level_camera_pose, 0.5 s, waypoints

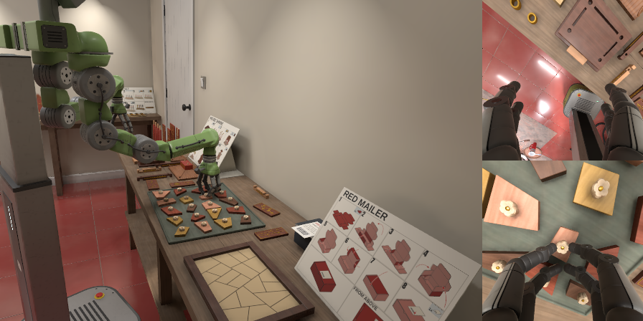R -121 607 1406, 0 100 0, -83 0 56, 16, tips 18 -16 147, 18 16 146, -18 9 144, -18 -9 144. L -672 434 1843, 0 100 0, 90 0 -43, 126, tips 18 74 147, 18 -74 147, -18 -74 147, -18 74 147. Base. Camera 640, 1 30 95, 100 -4 0
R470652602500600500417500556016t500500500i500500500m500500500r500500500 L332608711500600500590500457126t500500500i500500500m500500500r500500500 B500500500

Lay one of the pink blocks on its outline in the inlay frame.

R473642592500600500410500544001t500505498i500493497
